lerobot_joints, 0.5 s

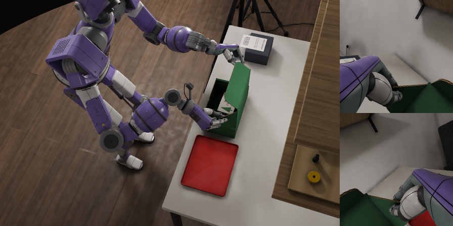R joints 55 36 -47 113 -10 -72 134, 602 -134 185, 73 47 -50, 55 -84 0, 0, tips 17 40 123, 20 52 126, 6 45 62, -10 43 55. L joints 38 11 -18 114 -15 -65 101, 601 134 185, 72 -48 -50, -55 -83 0, 0, tips 15 -42 123, 16 -55 125, 6 -44 63, -10 -42 56. Torso joints 459. Base. Camera 786 -908 1654, -24 44 -87, 94 34 -9
{"right_j1.pos": 54.7, "right_j2.pos": 36.1, "right_j3.pos": -47.5, "right_j4.pos": 113.4, "right_j5.pos": -9.6, "right_j6.pos": -71.8, "right_j7.pos": 134.5, "right_grip.pos": 0, "right_thumb_x.pos": 16.6, "right_thumb_y.pos": 39.7, "right_thumb_z.pos": 123.5, "right_index_x.pos": 19.8, "right_index_y.pos": 52.5, "right_index_z.pos": 125.9, "right_middle_x.pos": 6.5, "right_middle_y.pos": 45.3, "right_middle_z.pos": 62.4, "right_ring_x.pos": -9.9, "right_ring_y.pos": 43.2, "right_ring_z.pos": 55.4, "left_j1.pos": 37.6, "left_j2.pos": 11.3, "left_j3.pos": -18.1, "left_j4.pos": 113.5, "left_j5.pos": -15.2, "left_j6.pos": -64.9, "left_j7.pos": 100.8, "left_grip.pos": 0, "left_thumb_x.pos": 15.0, "left_thumb_y.pos": -42.3, "left_thumb_z.pos": 123.4, "left_index_x.pos": 16.2, "left_index_y.pos": -54.7, "left_index_z.pos": 125.5, "left_middle_x.pos": 6.5, "left_middle_y.pos": -44.0, "left_middle_z.pos": 63.3, "left_ring_x.pos": -9.8, "left_ring_y.pos": -42.4, "left_ring_z.pos": 56.1, "t1.pos": 459.0, "forward.pos": 0.0, "left.pos": 0.0, "turn_left.pos": 0.0}

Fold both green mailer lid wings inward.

{"right_j1.pos": 55.8, "right_j2.pos": 25.0, "right_j3.pos": -50.9, "right_j4.pos": 111.4, "right_j5.pos": -20.1, "right_j6.pos": -86.4, "right_j7.pos": 137.2, "right_grip.pos": 0, "right_thumb_x.pos": 21.2, "right_thumb_y.pos": 53.4, "right_thumb_z.pos": 118.2, "right_index_x.pos": 19.0, "right_index_y.pos": 36.7, "right_index_z.pos": 119.3, "right_middle_x.pos": 6.5, "right_middle_y.pos": 45.4, "right_middle_z.pos": 62.2, "right_ring_x.pos": -9.9, "right_ring_y.pos": 42.8, "right_ring_z.pos": 55.7, "left_j1.pos": 40.3, "left_j2.pos": 6.8, "left_j3.pos": -28.1, "left_j4.pos": 111.5, "left_j5.pos": -31.6, "left_j6.pos": -75.1, "left_j7.pos": 113.8, "left_grip.pos": 0, "left_thumb_x.pos": 18.0, "left_thumb_y.pos": -54.7, "left_thumb_z.pos": 118.6, "left_index_x.pos": 19.2, "left_index_y.pos": -39.8, "left_index_z.pos": 119.3, "left_middle_x.pos": 6.4, "left_middle_y.pos": -43.9, "left_middle_z.pos": 63.1, "left_ring_x.pos": -9.8, "left_ring_y.pos": -42.0, "left_ring_z.pos": 56.9, "t1.pos": 458.5, "forward.pos": 0.0, "left.pos": 0.1, "turn_left.pos": 0.0}
